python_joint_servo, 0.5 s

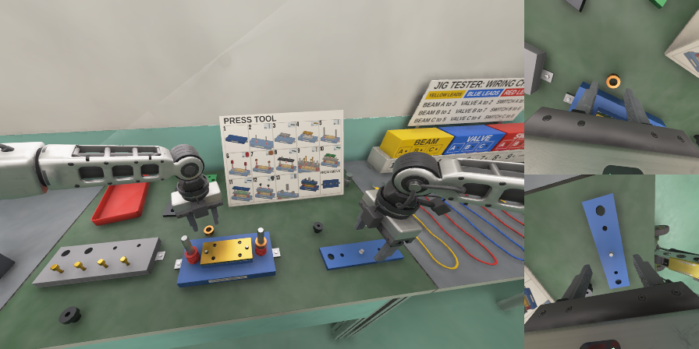R joints 93 74 -107 125 -97 78 -41, 341 -297 74, 0 0 -100, -100 -3 0, 74. L joints 92 31 -108 96 90 -73 -98, 451 118 53, 0 0 -100, 30 -95 0, 46. Torso joints 341. Base. Camera 126 -9 476, 78 -8 -62, -10 -99 0
right.servo_j([1.631, 1.297, -1.871, 2.178, -1.699, 1.362, -0.713])
right.gripper.move(0.074)
left.servo_j([1.601, 0.536, -1.887, 1.669, 1.567, -1.271, -1.702])
left.gripper.move(0.046)
torso.move(0.341)
base.move(0.000, 0.000, 0.000)

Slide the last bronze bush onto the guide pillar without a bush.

right.servo_j([1.629, 1.297, -1.872, 2.177, -1.699, 1.361, -0.714])
left.servo_j([1.594, 0.520, -1.913, 1.650, 1.564, -1.241, -1.735])
